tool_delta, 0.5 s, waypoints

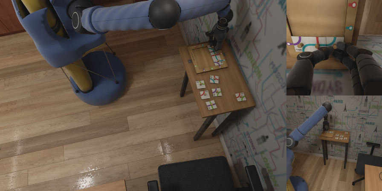R 392 1168 853, 3 100 1, -17 -1 98, 0, tips 0 -12 176, 15 14 178, -15 7 177. Base. Camera 1994, -5 91 41, 100 5 0

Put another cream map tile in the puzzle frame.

R497500507500500500501t500501500i500499500m500501500 B500500501
